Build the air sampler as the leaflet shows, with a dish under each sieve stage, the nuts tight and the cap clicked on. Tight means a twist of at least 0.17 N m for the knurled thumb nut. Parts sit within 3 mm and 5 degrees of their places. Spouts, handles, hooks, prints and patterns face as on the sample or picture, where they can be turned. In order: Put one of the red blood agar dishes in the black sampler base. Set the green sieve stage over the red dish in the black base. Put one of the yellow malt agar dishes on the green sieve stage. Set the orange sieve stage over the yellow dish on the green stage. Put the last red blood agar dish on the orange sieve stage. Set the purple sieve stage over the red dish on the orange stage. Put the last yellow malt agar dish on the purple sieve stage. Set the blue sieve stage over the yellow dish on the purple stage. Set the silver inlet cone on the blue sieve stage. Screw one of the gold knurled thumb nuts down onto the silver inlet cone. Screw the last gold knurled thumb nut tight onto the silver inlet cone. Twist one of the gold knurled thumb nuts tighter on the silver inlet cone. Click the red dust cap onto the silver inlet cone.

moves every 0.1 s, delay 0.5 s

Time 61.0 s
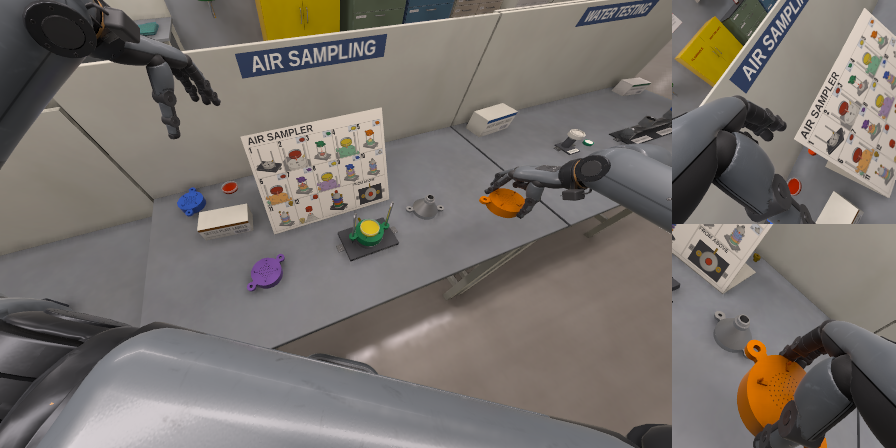C555 R613614348500600500461500592080t516499624i528597626m506594625r486543557e626551237 L432556352500600499479499402096t517513622i529394623m506393625r482393621e377556270

R500499499 L500500498 B500500500
R500505498t502519501i500497501e500506500 L500505498e500506500
R500513499e500514500 L500513499e500514500
R500520500e500519500 L500520501e500520500
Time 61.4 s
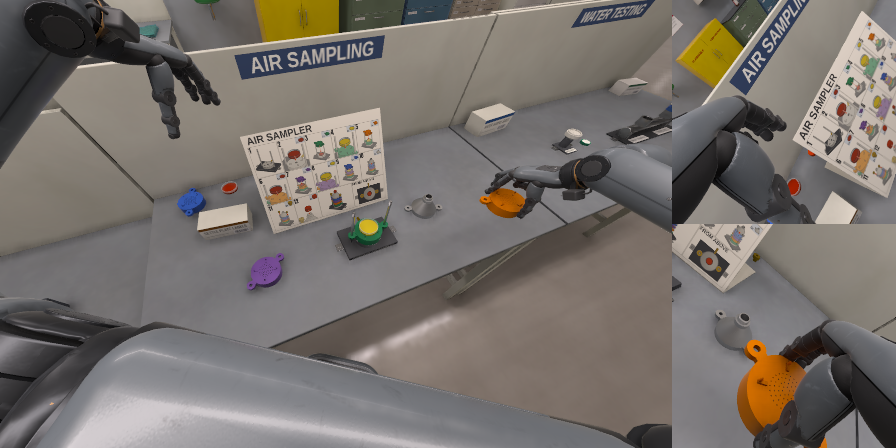C555 R613614348500600500461500592080t516499624i528597626m506594625r486543557e625551239 L432555352500600500479500402096t517513622i529394623m506393625r482393621e376556272

R500520501e500520500 L500521501e500520500
R500516500e500518500 L499517500e500518500
R500507500e500510500 L499509499e500510500
R500501499 Le500502500
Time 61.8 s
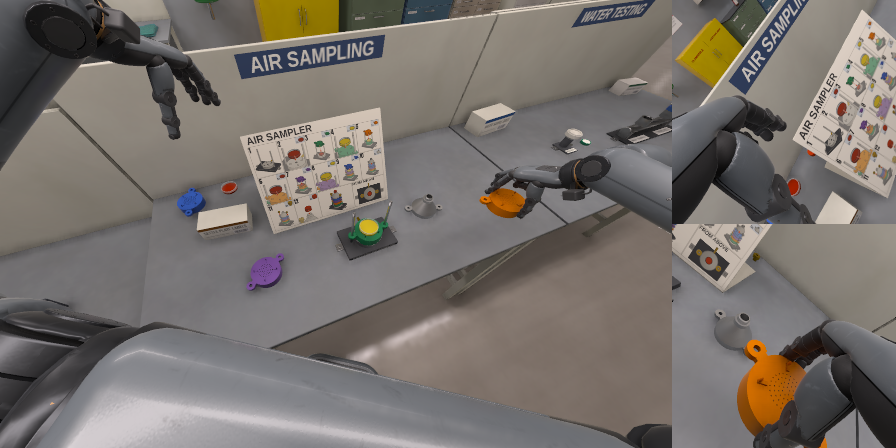C555 R613614348500600500461500592080t516499624i528597626m506594625r486543557e626551239 L432556352500600500479500402096t517513622i529394623m506393625r482393621e376557272

hold
hold
L500500500
hold
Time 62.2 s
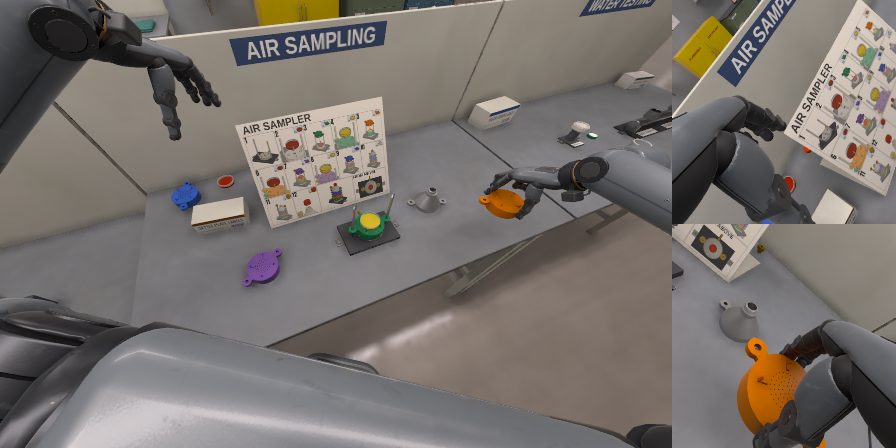C555 R614614348500600500461500592080t516500624i528598626m506595625r486543557e626551238 L432556352500600499479499402096t517513622i529394623m506393625r482393621e376557271

R495496500500499500500
R488492499500498500500
R478487499500497500500
R469483499500495500500
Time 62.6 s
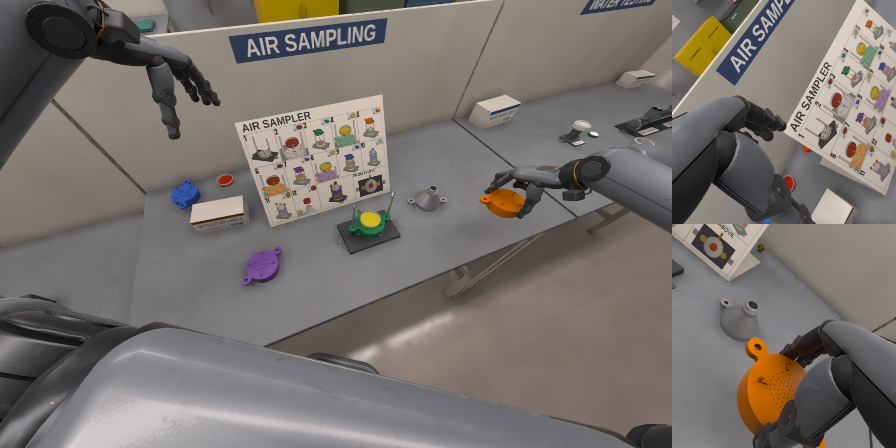C555 R614614348500600500461500592080t516500624i528598626m506595625r486543557e626551239 L432556352500600500479500402096t517513622i529394623m506393625r482393621e376557272

R462478499500494500500
R456475499500493500500
R453474498500493500500
R452473499500493500500
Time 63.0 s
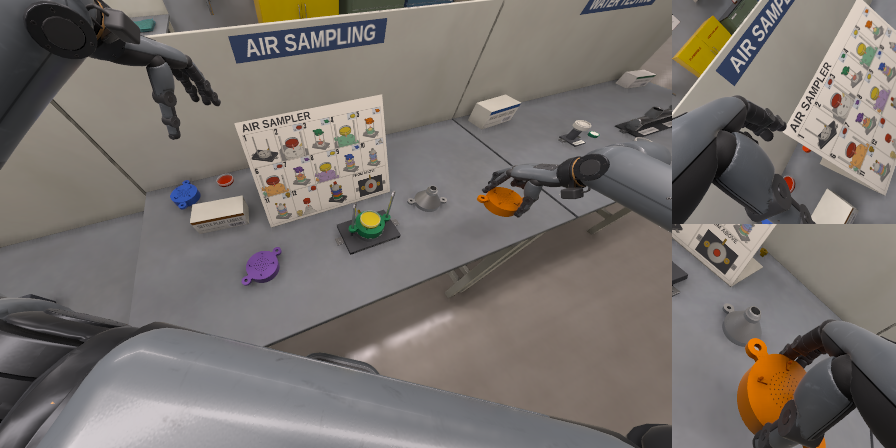C555 R610612348500600500459500591080t516500624i528598626m506595625r486543557e625550238 L432556352500600500479500402096t517513622i529394623m506393625r482393621e376557272

R452474498500492501500
R451476498500492501500e497498517
R449482498500492500500e495499520
R447487499500492500500
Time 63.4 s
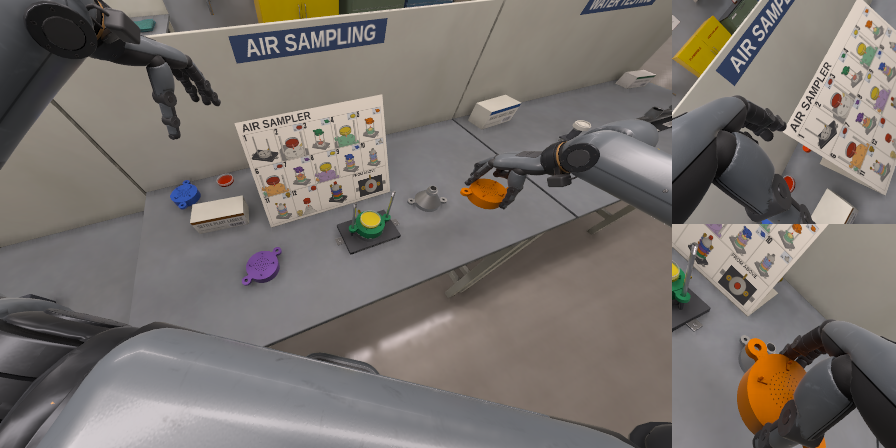C555 R593602348500600500451500587080t517500624i528598626m506595625r486543557e625549240 L432556352500600500479500402096t517513622i529394623m506393625r482393621e376557272

R447493499500492501500
R447499498500491501500
R446502498500491500500
R446502498500492500500
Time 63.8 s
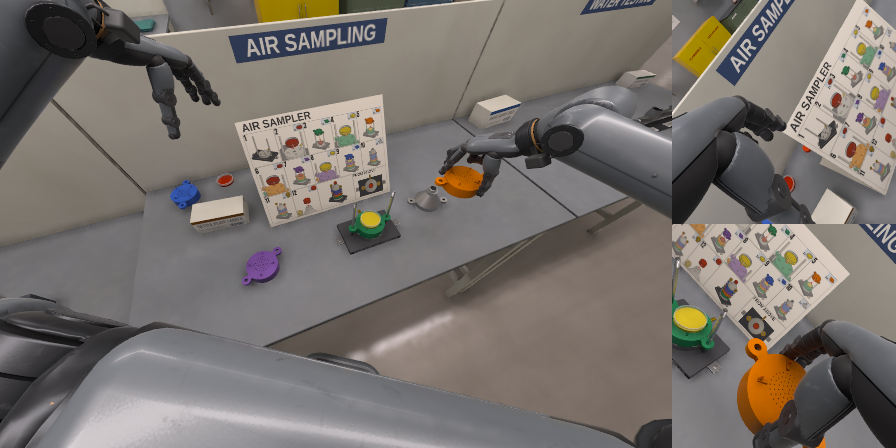C555 R572592347500600500441500581080t517500624i528598626m506595625r486543557e624548246 L432555352500600500479500402096t517513622i529394623m506393625r482393621e376556272

R449505498500492500500
R454511498500493500500
R466517499500495501500t500518501i501496501m499488500
R479522499501497501500i501496501
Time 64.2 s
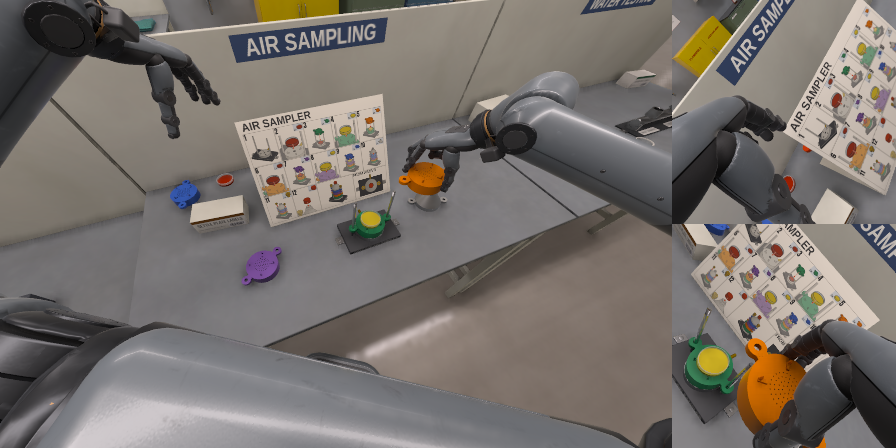C555 R549590347500600500431500573080t517500624i528598626m506595625r486543557e621551257 L432555352500600500479500402096t517513622i529394623m506393625r482393621e376556272

R491521499i501496501e496508503
R498517499500499500500t500517501i501495501
R500509499i501495501
Ri501495501
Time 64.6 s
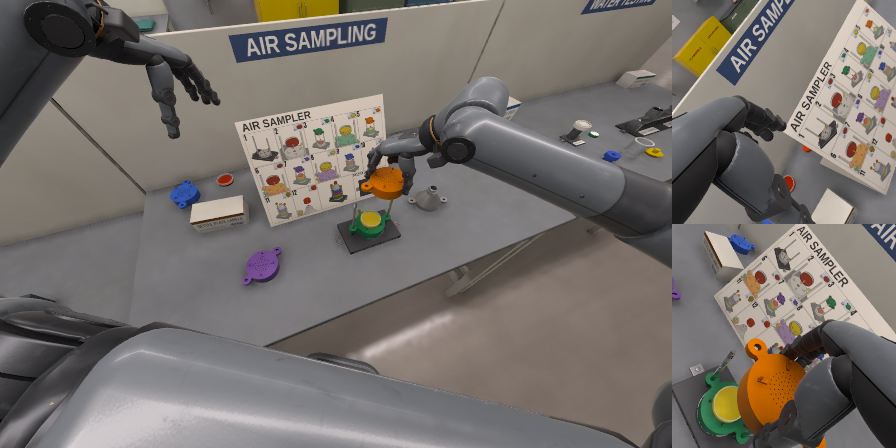C555 R528593346500600499424501565080t517500624i528598626m506595625r486543557e613556270 L432555352500600500479500402096t517513622i529394623m506393625r482393621e377556272

Ri501496501
R500499500t501517501i501496501
Ri501496501
R501501499501501501500i501496501
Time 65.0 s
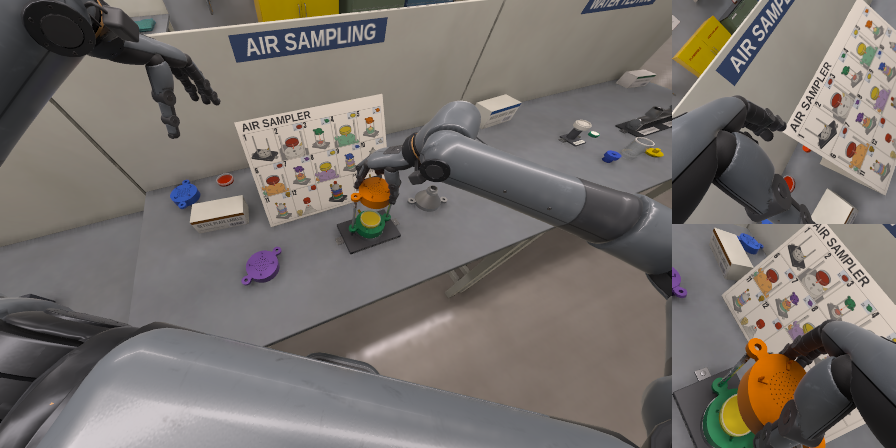C555 R524602346500600500422500563079t516501624i528598626m506595625r486543557e610560272 L432555352500600500479500402096t517513622i529394623m506393625r482393621e376556272

R501503498502501502500i501496501m499487500
R502504497502501502500i501495501m499487500
R501504498i501495501m499487500
R500504499i501496501
